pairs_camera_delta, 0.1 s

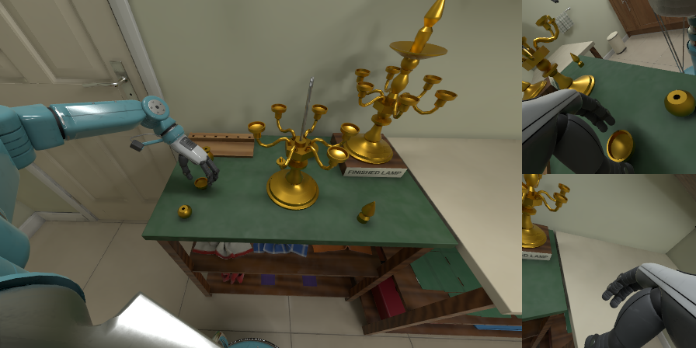R 452 63 210, -9 62 78, 76 -47 45, 52, tips 15 13 124, 24 80 125, 6 80 125. L -191 14 606, 0 76 65, -96 -18 21, 58, tips 15 -11 124, 24 -83 125, 6 -83 125. Base. Camera 489, 0 -69 -72

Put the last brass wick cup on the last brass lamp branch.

R: position x=+0 y=+0 z=+0 grip=-1 thumb thumb_x=+0 thumb_y=+0 thumb_z=+0 index index_x=+0 index_y=+0 index_z=+0 middle middle_x=+0 middle_y=+0 middle_z=+0 | L: position x=+1 y=+9 z=+8 rotation rx=+0.1 ry=+0.0 rz=+0.0 grip=-10 thumb thumb_x=+0 thumb_y=-6 thumb_z=+0 index index_x=+0 index_y=+2 index_z=+0 middle middle_x=+0 middle_y=+1 middle_z=+0
